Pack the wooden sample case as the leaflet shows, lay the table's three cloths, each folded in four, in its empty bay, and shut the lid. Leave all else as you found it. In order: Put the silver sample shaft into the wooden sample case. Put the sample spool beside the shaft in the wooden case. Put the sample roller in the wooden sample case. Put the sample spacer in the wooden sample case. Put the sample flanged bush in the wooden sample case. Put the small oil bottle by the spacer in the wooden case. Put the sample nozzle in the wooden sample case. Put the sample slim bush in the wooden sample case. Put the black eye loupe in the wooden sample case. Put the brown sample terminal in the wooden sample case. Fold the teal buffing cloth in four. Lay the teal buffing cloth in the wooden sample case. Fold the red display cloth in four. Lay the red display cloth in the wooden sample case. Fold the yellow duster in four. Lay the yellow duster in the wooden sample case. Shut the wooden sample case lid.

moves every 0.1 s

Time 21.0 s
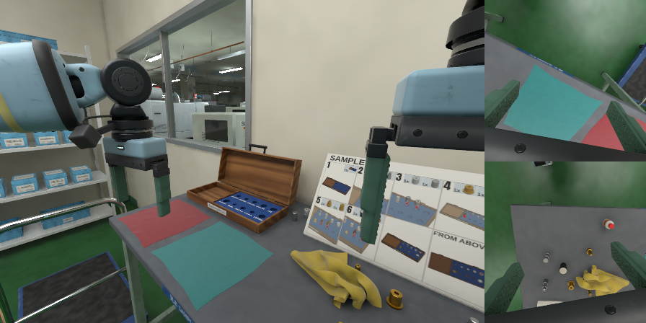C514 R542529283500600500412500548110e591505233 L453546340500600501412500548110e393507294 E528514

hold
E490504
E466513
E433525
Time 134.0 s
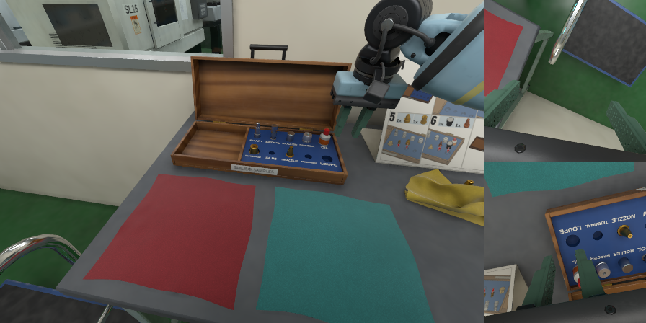C540 R560564348501599511401499516027e608534288 L399536298499600501400500492110e374497226 E495540

R545499484498506499500
R544497485498505500500
R545499485499505500500
R546500487499505500500
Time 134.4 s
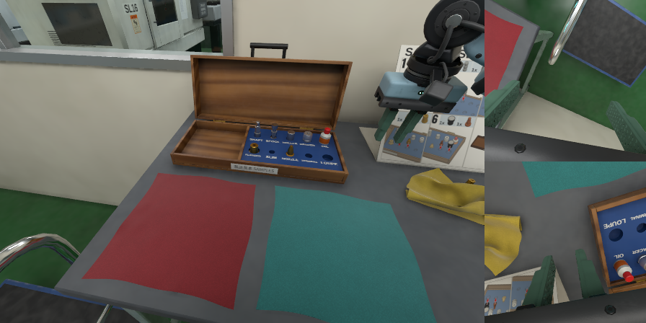C540 R582563340502600509403500525027e620535278 L399535297500600501400500492110e374497226 E495540

R546501489499505500500
R545503490498505500500
R546504491498506500500
R546505493499506500500
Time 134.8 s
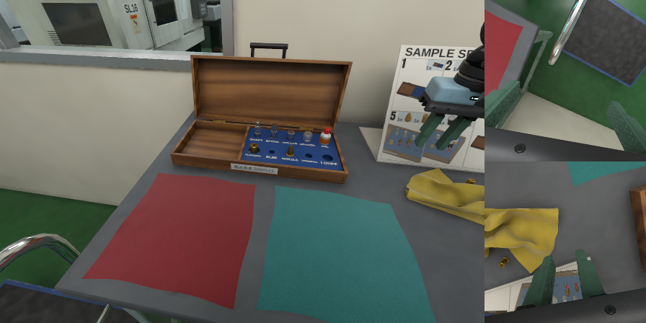C540 R601565336502600507406500533027e629537269 L399535297500600501400500492110e374497226 E495540

R546506494499505500500
R546507495499505500500e513502482
R547507495499506500500e511500484
R546507496499506500500
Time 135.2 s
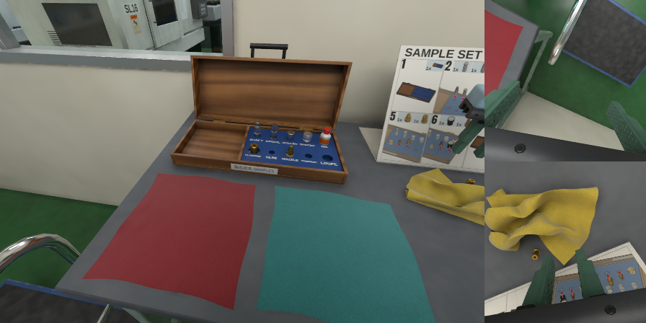C540 R619567334502600506408500540027e635538261 L399535297500600501400500492110e374497226 E495540

R542508496499505500500
R534510498
R526513500500502500500
R517513501
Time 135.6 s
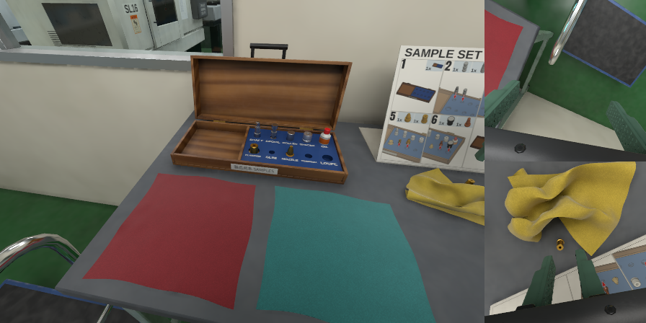C540 R635573333502600505411499545027e637540258 L399535297500600501400500492110e374497226 E495540

R510510501
R504505500
R501502500
hold
hold
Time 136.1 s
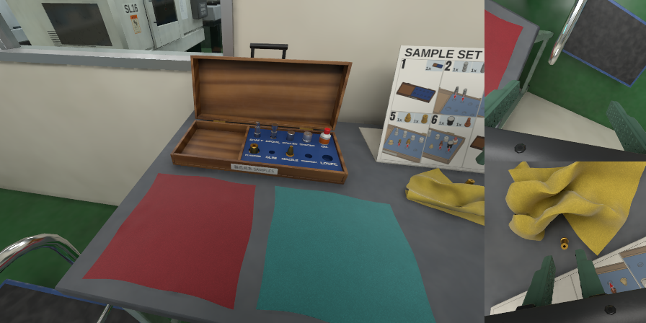C540 R636575333502600505411499545027e637541257 L399535297500600501400500492110e374497226 E495540

R501504501
R502510503
R503517504500500499500
R503522504
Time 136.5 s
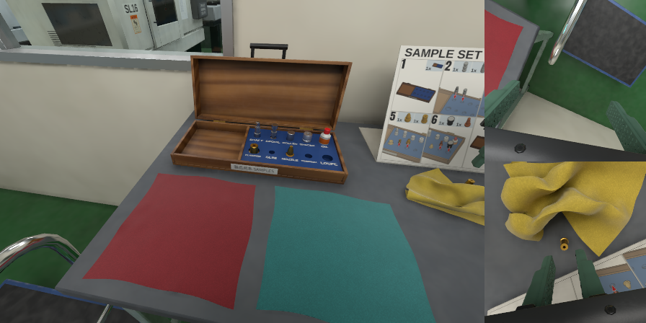C540 R637577334502600505411500545027e637542258 L399535297500600501400500492110e374497226 E495540

R502525503
R501525501
R500520500500499500500
R500514500
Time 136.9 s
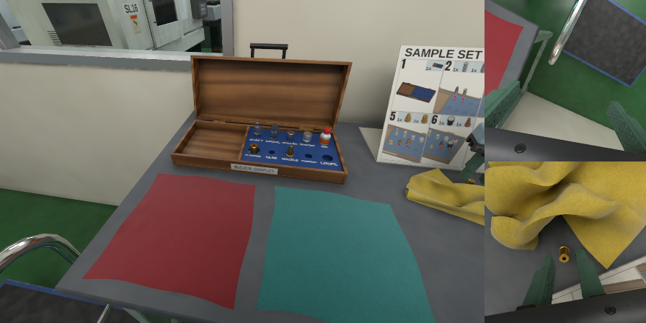C540 R638589335503600504410500544027e638545257 L399535297500600501400500492110e374497226 E495540

R500507500500500500500
hold
hold
R500499500500500500496
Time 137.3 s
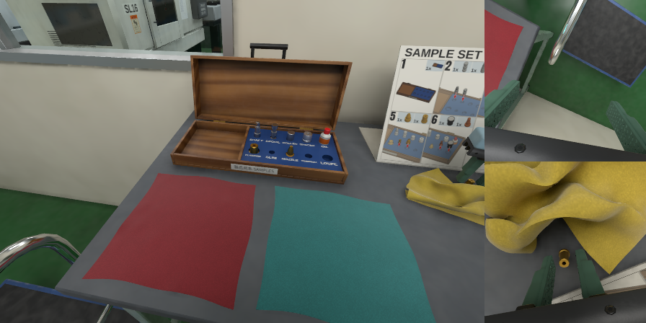C540 R638590335503600504410500544027e638545257 L399535297500600501400500492110e374497226 E495540

hold
R500500500500500500496
hold
R500500500500500500496
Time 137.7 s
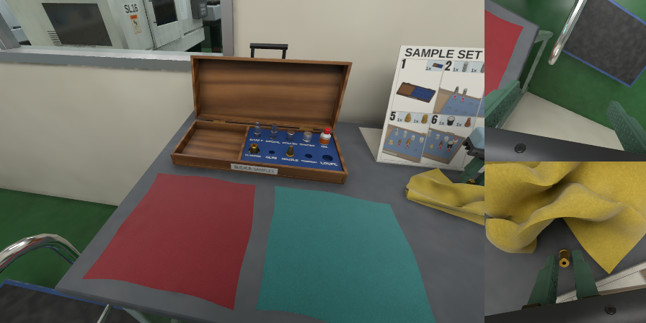C540 R638590335503600504410501544019e638545257 L399535297500600501400500492110e374497226 E495540

hold
R500500500500500500496
hold
R500500500500500500497
hold
R500500500500500500497
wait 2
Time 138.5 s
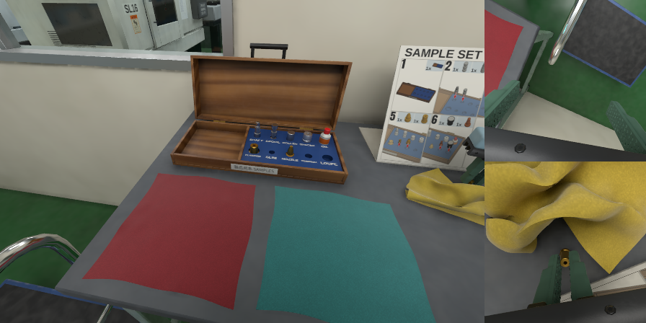C540 R638590335503600504410501544012e638545257 L399535297500600501400500492110e374497226 E495540

R500494500
R500488500
R500479500
R500472500
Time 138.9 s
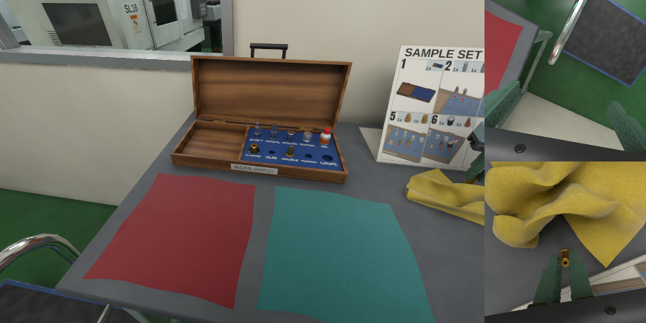C540 R638585335503600504410501544012e638544257 L399535297500600501400500492110e374497226 E495540

R498464500
R495460501e496484507
R487464501500499500500
R478471501500498500500
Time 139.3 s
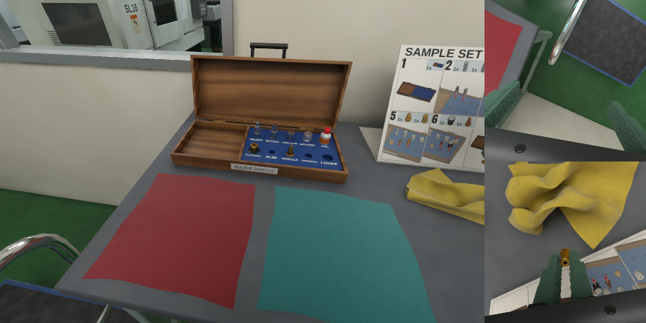C540 R636571335503600505410500544012e636538260 L399535297499600501400500492110e374497226 E495540

R466483502500496500500
R456491503500495500500
R451497503500495500500
R450498503500495501500
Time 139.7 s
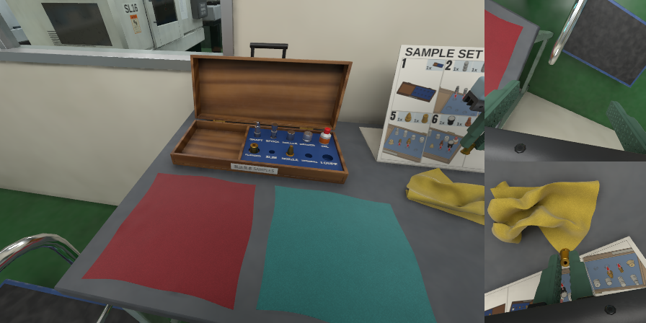C540 R618564336503600505407501538012e633537264 L399535297499600501400500492110e374497226 E495540

R450499504500495501500
R449499504500495500500
R449500505500495500500
R450499506500495501500e482495520
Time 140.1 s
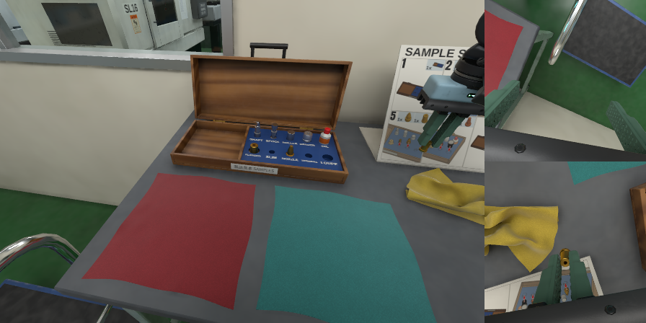C540 R596564338502600505405501531012e627537271 L399535297499600501400500492110e374497226 E495540

R450499507500495501500e480490520
R450499509500494500500e477487520 Le500498500
R451500510500494500500e474491521
R451500511500495501500e471493522
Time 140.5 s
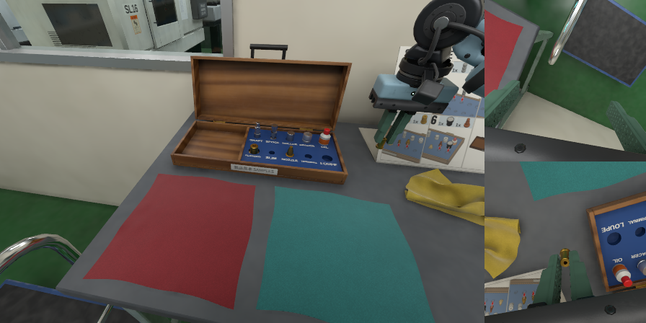C540 R575564342502600505403500523012e617533280 L399536297499600501400500492110e374497226 E495540

R451500512500495501500
R452500514500494500500
R452501515500494500500
R452501516500495500500
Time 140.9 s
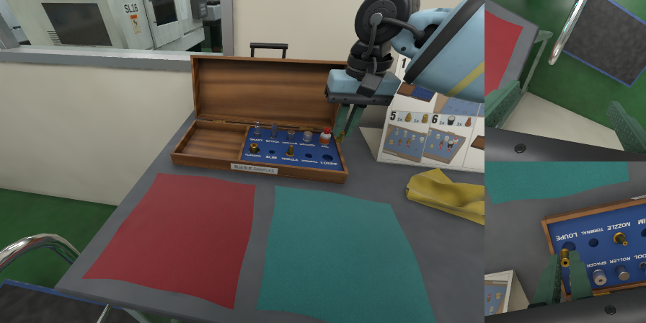C540 R554564348501600505401500515012e602531290 L399535297499600501400500492110e374497226 E495540

R452501516500495500500
R452501516500494500500
R453502516500494500500
R455504516501495500500
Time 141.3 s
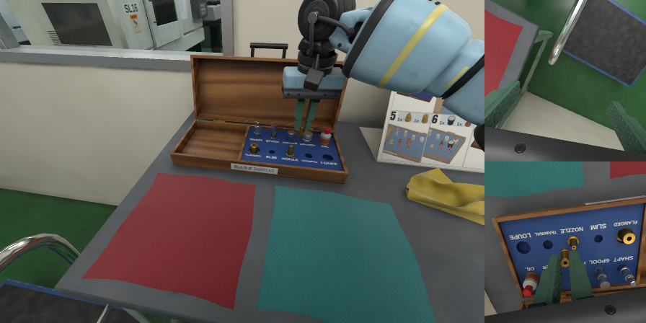C540 R534564355501600504400500507012e582529297 L399535297499600501400499492110e374497226 E495540

R464513513501496501500
R475521510500497501500
R487527507
R494528504
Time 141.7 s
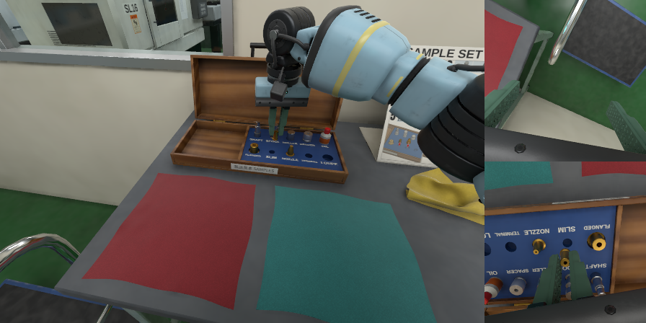C540 R522572360500600504400500502012e570533299 L399535297499600501400500492110e374497226 E495540

R499523502501500500500
R500515501
R500507501
hold
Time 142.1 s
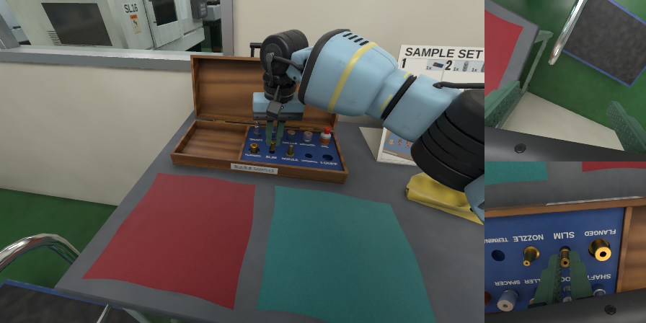C540 R522579360500600505400500502012e570536300 L399535297500600501400500492110e374497226 E495540

hold
hold
R500502500
R500504501
R501505502
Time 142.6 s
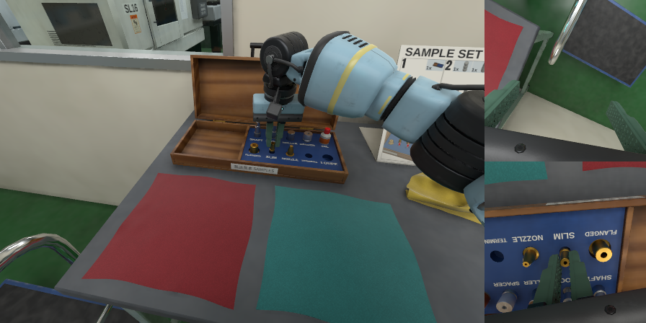C540 R522580361500600505400500502012e570537300 L399535297500600501400500492110e374497226 E495540

R501504502
hold
hold
hold
R499500500
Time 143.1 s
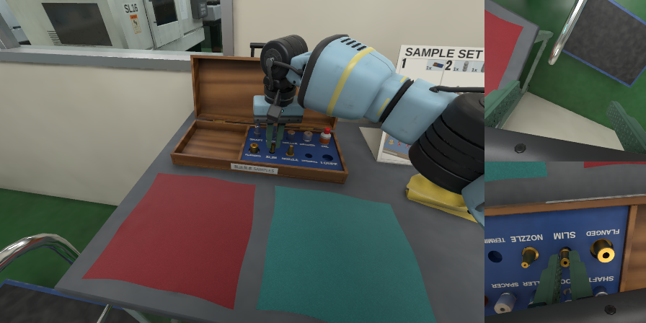C540 R522581361500600505400500502012e570537300 L399535297500600501400500492110e374497226 E495540

hold
R499501499
R500502499
R500503500
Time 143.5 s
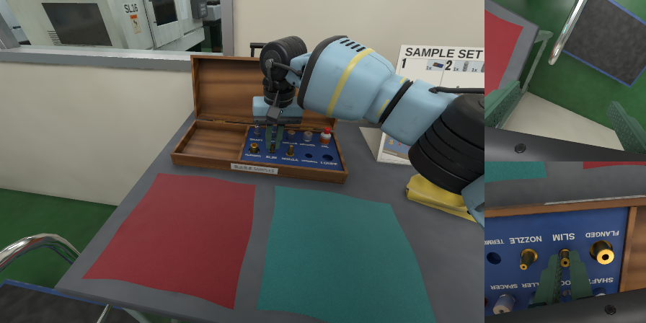C540 R522582361500600505400500502012e570538300 L399535297500600501400500492110e374497226 E495540

R500503500
R500504500
R500504500
R500503500
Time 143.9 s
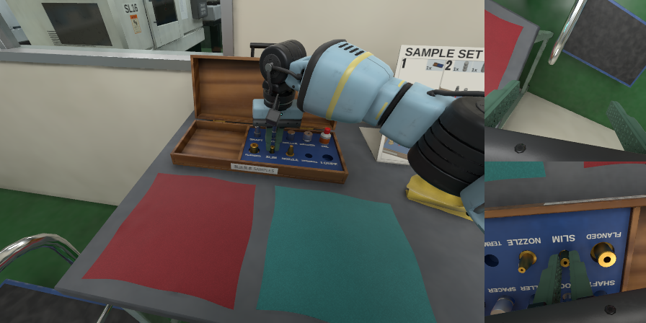C540 R522583361500600505400500502012e570539300 L399535297500600501400500492110e374497226 E495540

R500503500
R500503500
R500503500
hold
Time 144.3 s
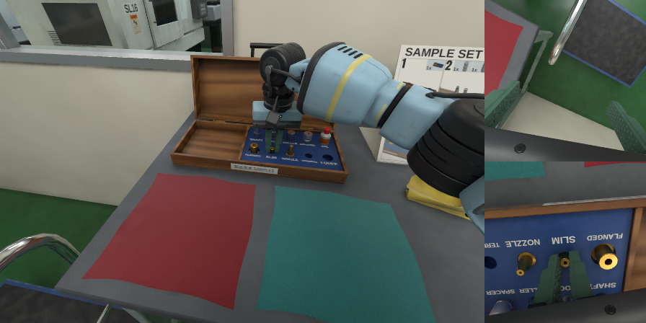C540 R522584361500600505400500502012e571539300 L399535297500600501400500492110e374497226 E495540

R500501500
hold
hold
R500500500500500500510
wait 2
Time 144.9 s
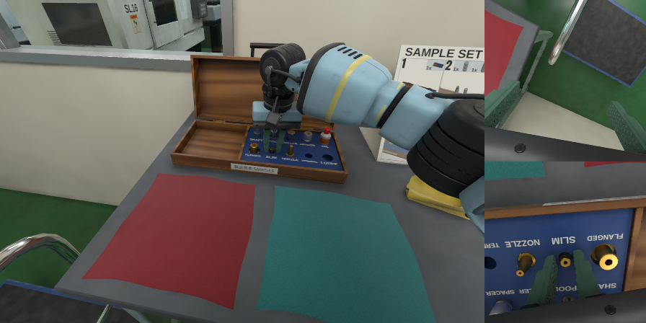C540 R522585361500600505400500502022e571539300 L399535297500600501400500492110e374497226 E495540

hold
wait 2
R500495500
R500488499
R500480499
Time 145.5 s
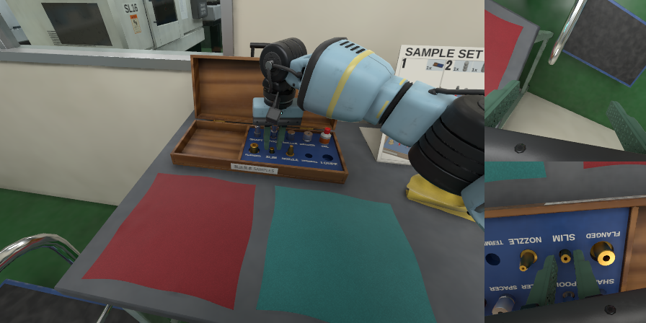C540 R522582361500600505400500502022e570538300 L399535297500600501400500492110e374497226 E495540

R500473499500500500503
R503468497
R509467495
R521474490500502500500
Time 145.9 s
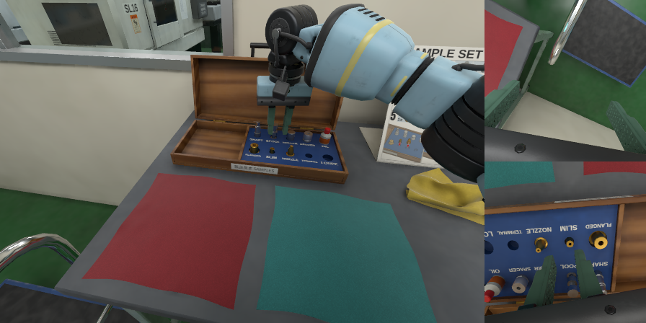C540 R524568359500600505400500503025e571532299 L399535297500600501400500492110e374497226 E495540

R531483486501504500505
R539491483501505500500
R543495481501505500503
R544496480501505499500
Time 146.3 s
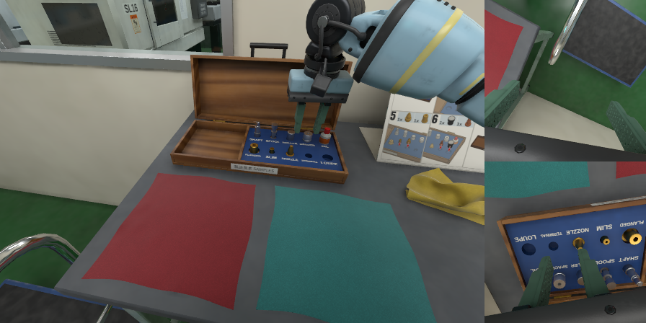C540 R539565352500600507400500509033e590531295 L399535297500600501400500492110e374497226 E495540

R544497480500505499503e543498482
R544497481500505500500
R545497481500505500500
R545497480501505500500
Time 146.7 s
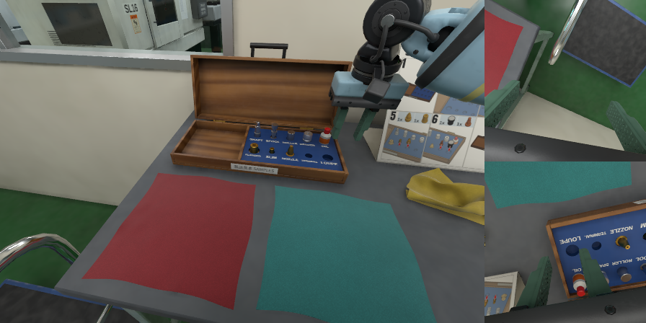C540 R558564344502600508401500516036e608531287 L399535297500600501400500492110e374497226 E495540

R544496480501505500505
R544496480500505500500
R544497480500505499503
R544499480501505499500
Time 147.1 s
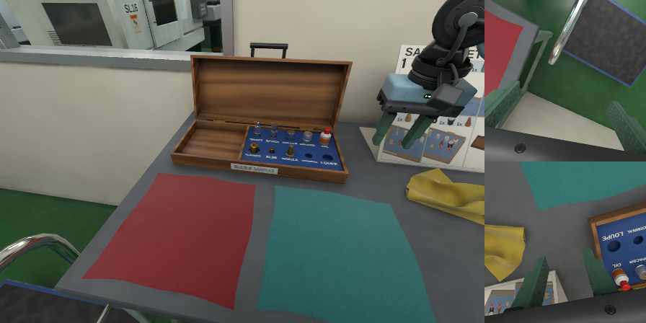C540 R577562335502600509403500524044e623533275 L399535297500600501400500492110e374497226 E495540

R545499479501505500500
R545499479500505500500
R544500479500505500500e523503468
R543501479500505499500e522503466
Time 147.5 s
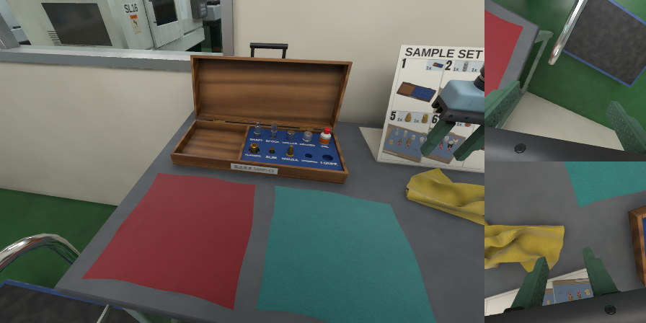C540 R598562324503599511405500532044e634535261 L399535297500600501400500492110e374497226 E495540

R544502479500505499503
R544502479500505500500
R544502479500505500500
R544503478500505499500
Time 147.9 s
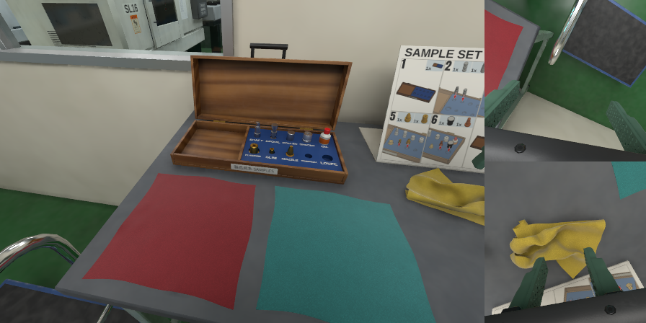C540 R616563315504599511408500539047e642539247 L399535297500600501400500492110e374497226 E495540

R544504478500505499500
R544504478500505500500
R544504479500505500503
R544504479500505499500
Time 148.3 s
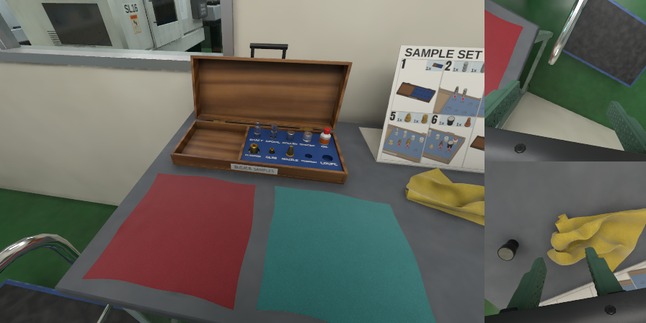C540 R633565307505599511410500544050e646542233 L399535297500600501400500492110e374497226 E495540

R544504478500505499500
R542503478500505500500
R540504480500505500500
R532508484
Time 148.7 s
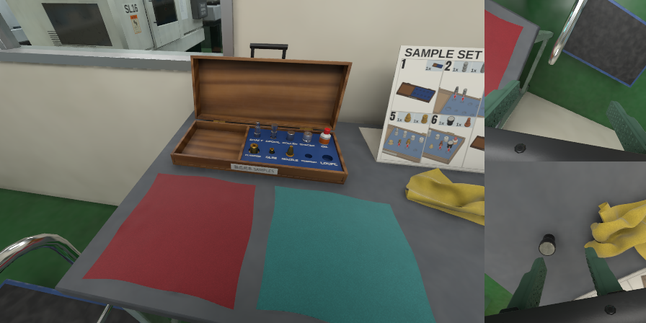C540 R653567297506599511414500551050e648544223 L399535297500600501400500492110e374497226 E495540

R524512488e501507487
R517512492500501499500
R511509495
R505505498
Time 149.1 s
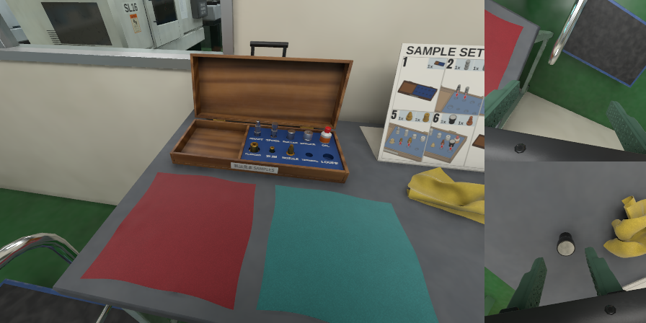C540 R659570293507599511415500552050e648545217 L399534297500600501400500492110e374496226 E495540

hold
hold
hold
R501504503
R503510506
